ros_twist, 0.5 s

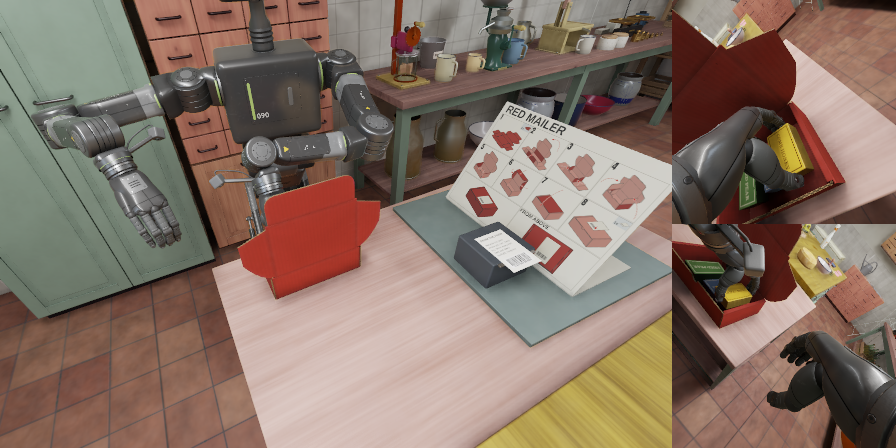R 451 -325 971, 0 0 -100, 87 49 0, 57, tips 15 10 125, 21 83 126, 4 83 125, -12 84 121, -27 85 109. L 512 -97 888, 0 0 -100, -99 -14 0, 74, tips 16 0 125, 24 -89 125, 6 -90 125, -10 -43 56, -22 -42 51. Base. Camera 1115 -134 1430, -75 22 -62, 31 95 -4

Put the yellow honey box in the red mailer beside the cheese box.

right_twist: {linear: {x: 0.000, y: 0.000, z: 0.000}, angular: {x: 0.00, y: 0.00, z: 0.00}}
right_gripper: {position: 0.057}
right_thumb: {thumb_x: 0.000, thumb_y: 0.000, thumb_z: 0.000}
right_index: {index_x: 0.000, index_y: 0.000, index_z: 0.000}
right_middle: {middle_x: 0.000, middle_y: 0.000, middle_z: 0.000}
right_ring: {ring_x: 0.000, ring_y: 0.000, ring_z: 0.000}
right_little: {little_x: 0.000, little_y: 0.000, little_z: 0.000}
left_twist: {linear: {x: 0.000, y: 0.003, z: -0.073}, angular: {x: 0.00, y: 0.00, z: 0.00}}
left_gripper: {position: 0.059}
left_thumb: {thumb_x: -0.002, thumb_y: 0.000, thumb_z: -0.002}
left_index: {index_x: 0.000, index_y: 0.000, index_z: 0.000}
left_middle: {middle_x: 0.000, middle_y: 0.000, middle_z: 0.000}
left_ring: {ring_x: 0.000, ring_y: 0.000, ring_z: 0.000}
left_little: {little_x: 0.000, little_y: 0.000, little_z: 0.000}
cmd_vel: {linear: {x: 0.000, y: 0.000}, angular: {z: 0.000}}
